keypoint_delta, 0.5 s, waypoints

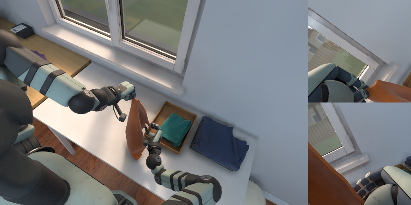R 32 830 460, -56 25 79, 82 0 58, 23, tips 13 21 104, 18 56 105, 3 56 105, -11 56 102. L -56 576 453, 16 94 30, -54 34 -77, 0, tips 15 -42 102, 19 -50 107, 4 -32 99, -10 -39 102. Base. Camera 1028, 5 80 60, 100 -7 0

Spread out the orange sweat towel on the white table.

R500500500508501506492500495t500506500i500495500m500495500r500494500 L500499502500502496501502496t504468475i496534482m500501499r500500500 B500500500
